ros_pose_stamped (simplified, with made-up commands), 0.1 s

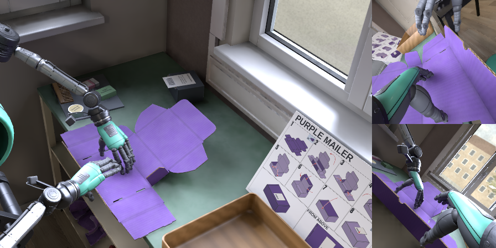R 368 -81 90, 58 20 -79, 74 28 61, 96, tips 15 -12 123, 21 106 124, 4 106 125, -12 107 122, -28 103 103. L 467 50 15, 1 -2 -100, -19 98 -3, 96, tips 15 12 122, 21 -106 124, 4 -110 125, -13 -107 122, -28 -104 102. Base. Camera -31 -1057 1141, 45 64 -62, 83 -55 5
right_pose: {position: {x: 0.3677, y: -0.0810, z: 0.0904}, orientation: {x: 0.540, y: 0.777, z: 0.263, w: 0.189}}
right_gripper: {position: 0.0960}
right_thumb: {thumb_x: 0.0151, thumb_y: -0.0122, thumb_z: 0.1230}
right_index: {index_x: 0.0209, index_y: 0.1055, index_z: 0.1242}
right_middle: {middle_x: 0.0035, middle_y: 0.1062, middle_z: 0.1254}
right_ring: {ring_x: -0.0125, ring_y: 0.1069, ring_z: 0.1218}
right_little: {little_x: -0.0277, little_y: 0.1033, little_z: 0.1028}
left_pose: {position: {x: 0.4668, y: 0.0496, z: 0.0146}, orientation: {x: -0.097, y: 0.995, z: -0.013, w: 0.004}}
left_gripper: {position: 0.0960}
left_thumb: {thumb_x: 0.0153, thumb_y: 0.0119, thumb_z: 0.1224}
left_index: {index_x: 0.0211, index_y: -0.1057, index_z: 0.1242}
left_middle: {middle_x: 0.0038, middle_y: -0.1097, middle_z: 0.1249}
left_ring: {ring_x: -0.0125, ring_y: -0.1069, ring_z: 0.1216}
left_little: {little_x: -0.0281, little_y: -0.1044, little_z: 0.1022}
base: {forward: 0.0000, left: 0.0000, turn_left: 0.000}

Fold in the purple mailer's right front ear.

right_pose: {position: {x: 0.3681, y: -0.0863, z: 0.0881}, orientation: {x: 0.537, y: 0.779, z: 0.264, w: 0.188}}
right_thumb: {thumb_x: 0.0151, thumb_y: -0.0082, thumb_z: 0.1240}
right_index: {index_x: 0.0209, index_y: 0.0975, index_z: 0.1252}
right_middle: {middle_x: 0.0035, middle_y: 0.1022, middle_z: 0.1254}
right_ring: {ring_x: -0.0125, ring_y: 0.1029, ring_z: 0.1218}
right_little: {little_x: -0.0277, little_y: 0.1003, little_z: 0.1048}
left_pose: {position: {x: 0.4629, y: 0.0535, z: 0.0029}, orientation: {x: -0.099, y: 0.995, z: -0.002, w: -0.004}}
left_gripper: {position: 0.0891}
left_thumb: {thumb_x: 0.0202, thumb_y: 0.0088, thumb_z: 0.1235}
left_middle: {middle_x: 0.0038, middle_y: -0.0977, middle_z: 0.1268}
